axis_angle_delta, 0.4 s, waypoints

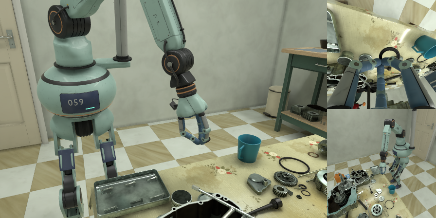R 450 333 132, 24 22 -95, 24 93 28, 2, tips 0 -9 143, 8 3 144, -8 2 144. Camera 988 -1 474, -87 34 -36, 36 93 0

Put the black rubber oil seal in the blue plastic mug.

position: -0.5 9.4 0.0; rotation: 0.17 -0.46 0.87 17.7; gripper: 0.0; thumb: 0.0 0.8 -0.4; index: -1.4 -0.6 -0.9; middle: 1.5 -0.6 -0.9
